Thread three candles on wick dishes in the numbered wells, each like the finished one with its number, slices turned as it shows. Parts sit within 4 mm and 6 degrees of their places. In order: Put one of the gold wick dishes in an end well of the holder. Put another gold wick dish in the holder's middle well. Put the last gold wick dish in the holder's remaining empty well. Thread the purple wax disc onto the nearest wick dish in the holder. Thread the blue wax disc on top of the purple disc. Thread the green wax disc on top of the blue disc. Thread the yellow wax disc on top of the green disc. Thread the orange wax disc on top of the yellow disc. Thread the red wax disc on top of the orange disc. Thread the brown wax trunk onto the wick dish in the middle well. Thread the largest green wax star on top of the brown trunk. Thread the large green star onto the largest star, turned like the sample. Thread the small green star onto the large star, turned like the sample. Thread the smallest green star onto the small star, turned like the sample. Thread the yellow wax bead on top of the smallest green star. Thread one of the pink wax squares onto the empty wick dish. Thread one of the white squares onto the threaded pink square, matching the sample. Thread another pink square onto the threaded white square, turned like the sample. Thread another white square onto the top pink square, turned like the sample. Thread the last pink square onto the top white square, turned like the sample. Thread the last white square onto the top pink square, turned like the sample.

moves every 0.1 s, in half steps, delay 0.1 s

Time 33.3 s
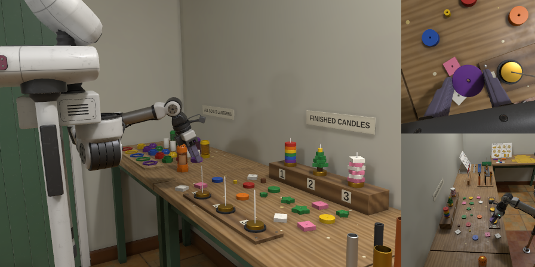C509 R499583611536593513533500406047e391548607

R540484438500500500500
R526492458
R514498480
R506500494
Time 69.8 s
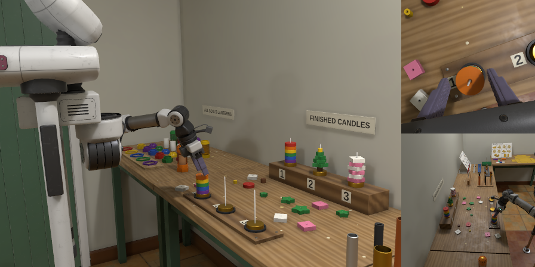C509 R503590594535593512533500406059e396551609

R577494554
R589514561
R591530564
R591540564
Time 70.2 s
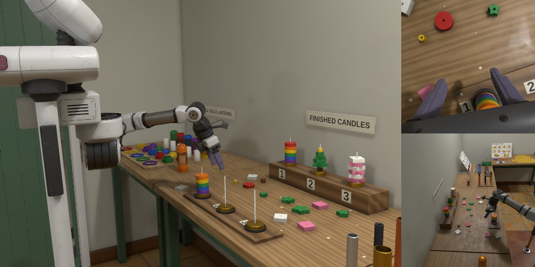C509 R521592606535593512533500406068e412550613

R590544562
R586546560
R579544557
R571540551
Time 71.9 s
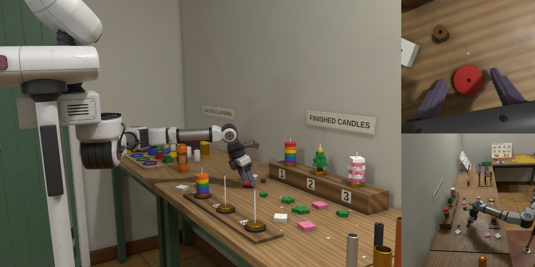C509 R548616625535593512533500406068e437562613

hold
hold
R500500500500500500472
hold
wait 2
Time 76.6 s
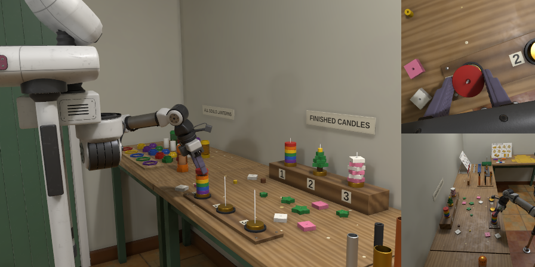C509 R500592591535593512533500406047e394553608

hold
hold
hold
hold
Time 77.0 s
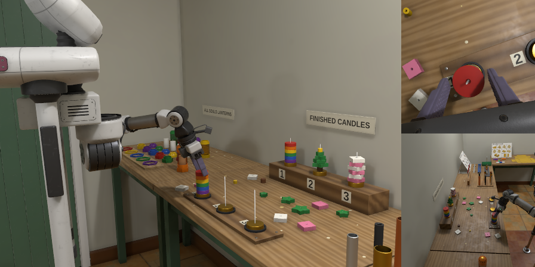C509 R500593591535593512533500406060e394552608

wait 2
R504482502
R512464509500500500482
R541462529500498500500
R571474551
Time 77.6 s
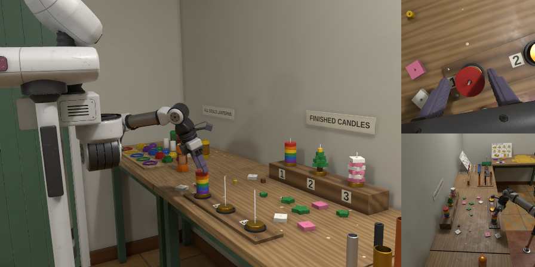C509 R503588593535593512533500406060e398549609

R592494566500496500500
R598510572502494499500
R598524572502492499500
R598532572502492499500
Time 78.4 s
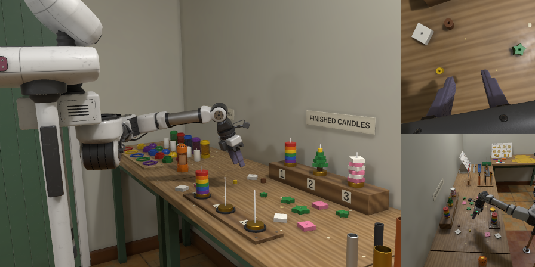C509 R543595622533593515541500409042e436551613

R589542565502494499500
R582538558502494499500
R563530546
R540520532
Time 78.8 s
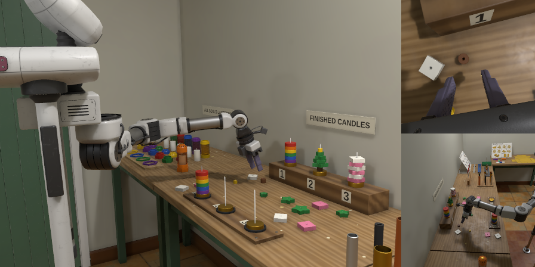C509 R562604636533593516545499411042e455555609

R519510516
hold
hold
hold
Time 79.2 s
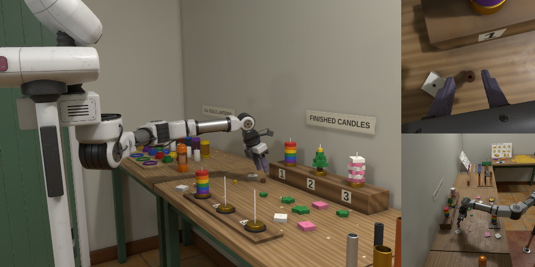C509 R565606639533593517545500411042e458556608

R501516502
R501532502
R502542499
R500544500
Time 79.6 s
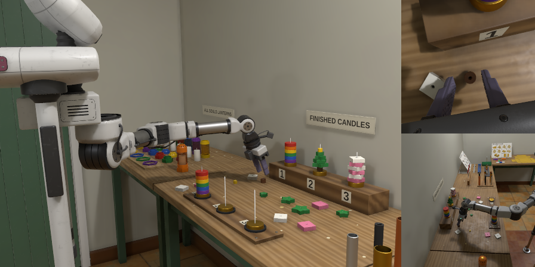C509 R566609639534593517545500411042e458557608

R500536500
R500524500
R500512500
hold
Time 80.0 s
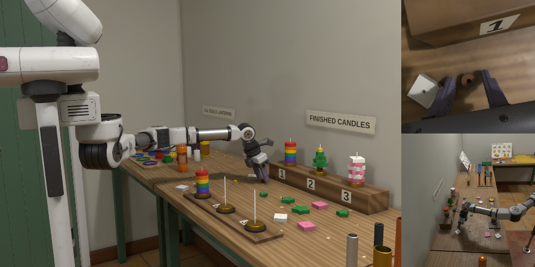C509 R566617639534593517545500411042e458561608

hold
R500498500500500500473
hold
R500500500
hold
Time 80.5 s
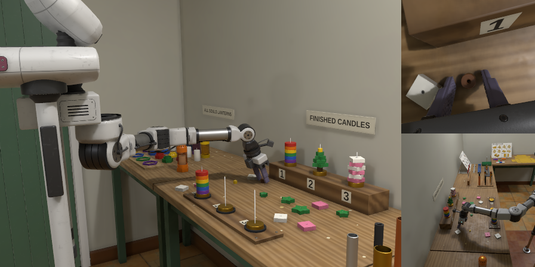C509 R566617639534593517545500411042e458561608

hold
hold
hold
R500500500500500500493
R500500500500500500504
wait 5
R500478500
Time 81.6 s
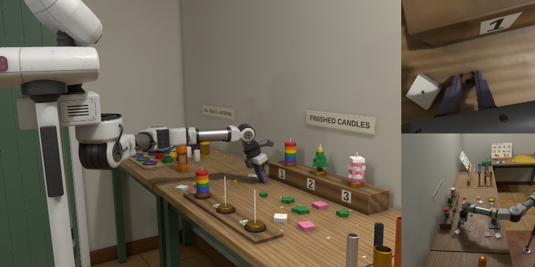C509 R566617639534593517545500411021e458561608

R496454493
R483434468500498500500
R471428441
R460436415500496500500e451472516
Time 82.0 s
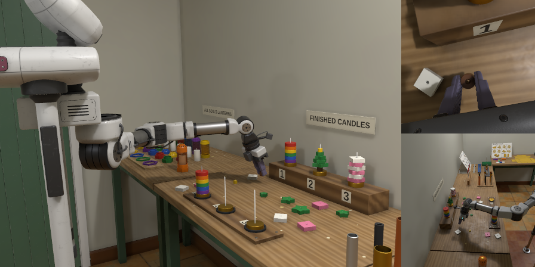C509 R562604632534592517546500411021e453555610

R452450398
R448458391498494501500
R447460390499494503500
R448460389499494503500
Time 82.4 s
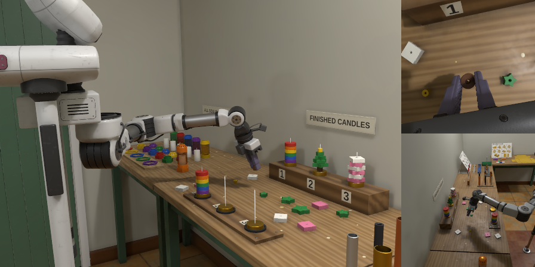C509 R551594610533592519549500413021e443549612

R447460390498494501500
R447460390498494501500
R447458390498494501500
R447464387498494501500
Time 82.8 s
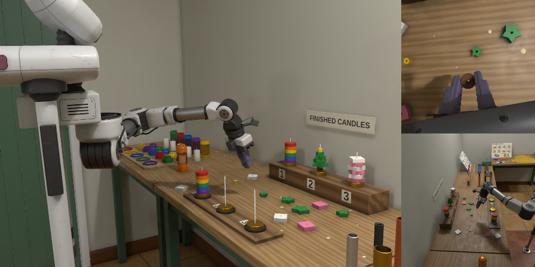C509 R540585586532593520553500415021e440542612

R447470387500494500500
R449480390
R453488400499498503500
R463494424499498503500
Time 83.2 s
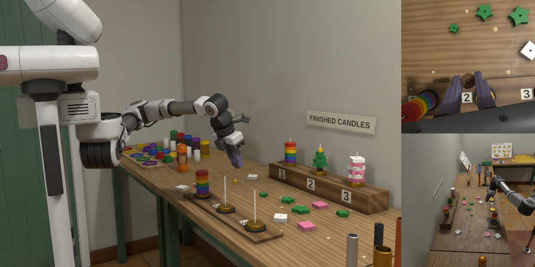C509 R529580563531592521556500417021e443535610

R476498449498498501500
R489500474
R496500490
hold
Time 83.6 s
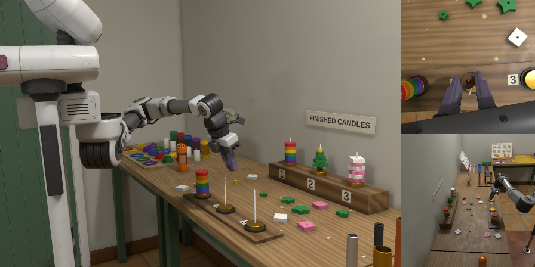C509 R526580556531593521557500418021e446534609

hold
R490502495
R479504492e492506502
R473506491e490510504
R473508491
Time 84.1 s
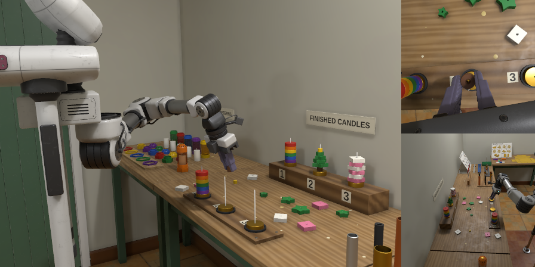C509 R523581555531593521557500418021e444535610

R481510493
R491512496
R496516498
R500522500
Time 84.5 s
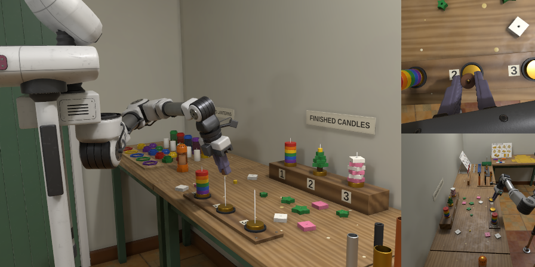C509 R519583553531593521557500418021e443536610

R500532500
R500546500
R500564500
R500576500
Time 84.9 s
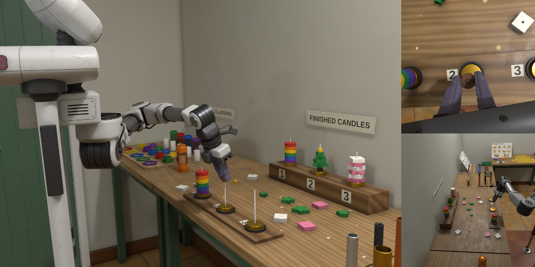C509 R519592553531593521557500418021e444541611

R500576500
R500568500
R500550500
R500532500500500500513
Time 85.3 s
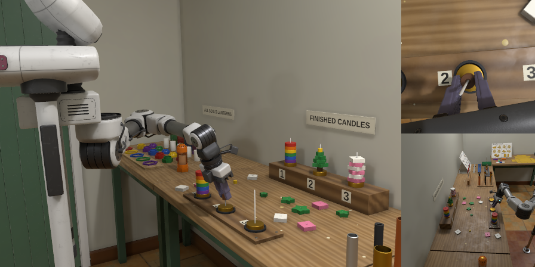C509 R519607553531593521557500418021e445547612

R500514500
hold
hold
hold
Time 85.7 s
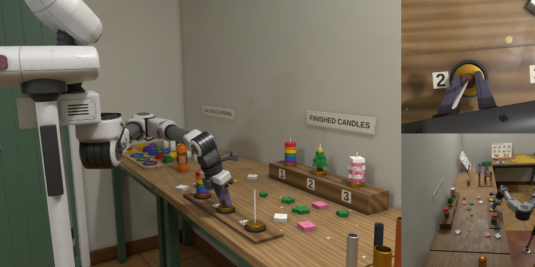C509 R519610553531593521557500418034e445548612

hold
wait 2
R502480499500500500540
R506458499500500500540
R526436500500500500540
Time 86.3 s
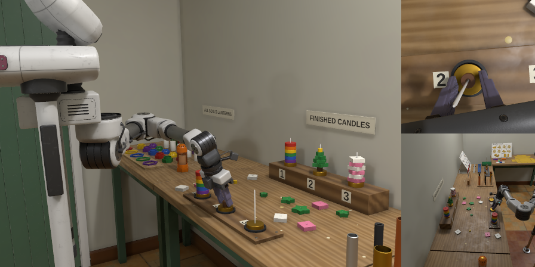C509 R519607553531593521557500418034e445546611

R552424501500500500539
R577426500
R596436500
R602442501
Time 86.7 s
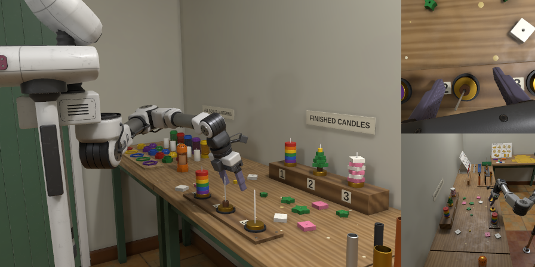C509 R532592553531593521557500418079e456539607

R599448501
R582464499
R567482499
R567514502502498499500
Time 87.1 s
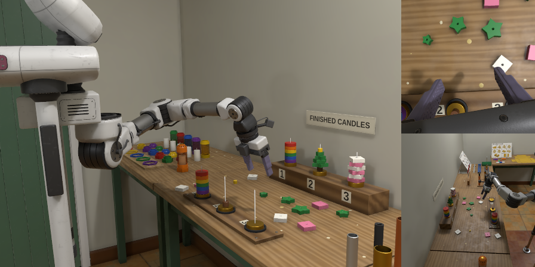C509 R552582553530593521557500418079e468535601

R571544501
R580566500
R587574501
R584574500
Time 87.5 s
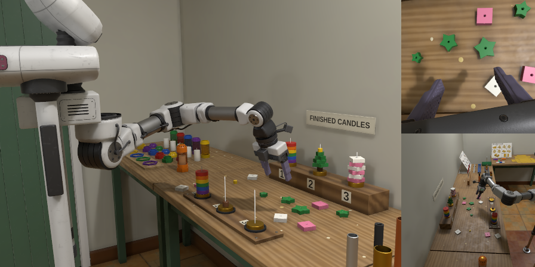C509 R566590554530593522557501418079e477539596

R575568501
R557552501
R538536500
R519518500
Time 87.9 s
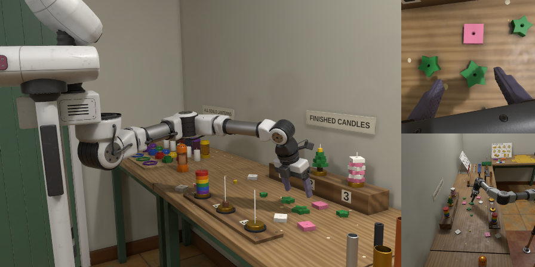C509 R583604554530593522558501418079e489548588

R505506501
hold
hold
R500516500
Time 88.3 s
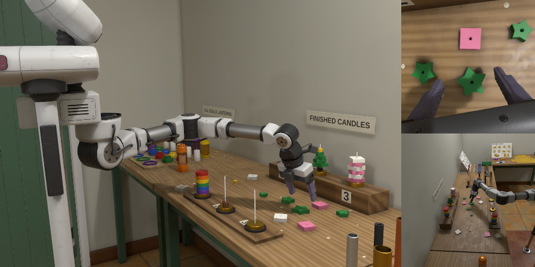C509 R584606554530593522557500418079e489548588

R502532499
R501542497
R499544498499502498500
R500536500
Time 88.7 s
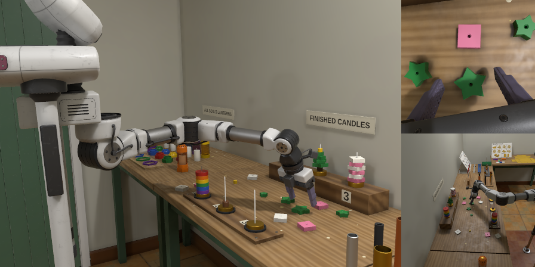C509 R585613554531593522557500418079e489552588

R498524501500500500500
R500512500
hold
hold
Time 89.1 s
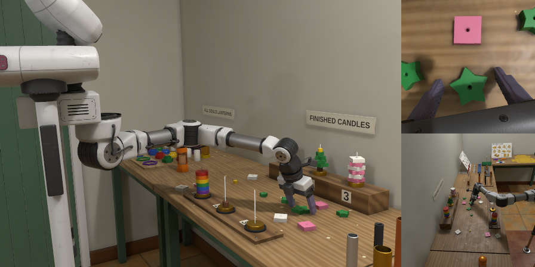C509 R584617554531593521557500418079e489554588

R500500500500500500472
hold
hold
hold
hold
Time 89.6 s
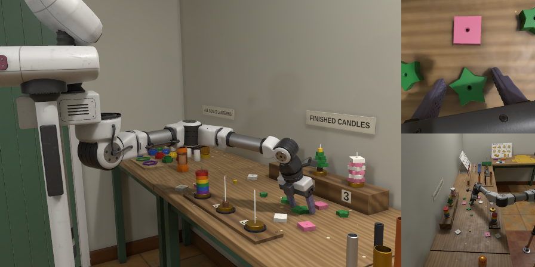C509 R584617554531593521557500418059e489554588

hold
hold
R500500500500500500493
R500500500500500500504
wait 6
R500480500
R496458500
R477436500500498500500
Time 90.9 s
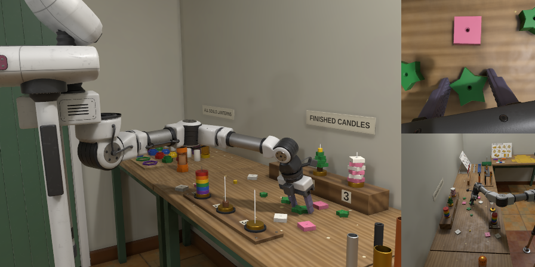C509 R584615554531593521557500418058e489551588

R455424499500494500500
R430424501500492500500e460462531
R410432499498490501500e448468538
R400438498498488501500
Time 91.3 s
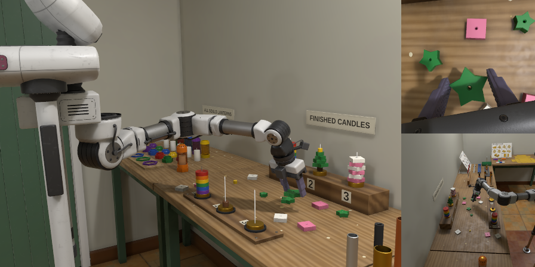C509 R573599553531592523560499420058e480544595

R397440497501488502500
R396442498501488502500
R397446500499490503500
R398458499499490503500
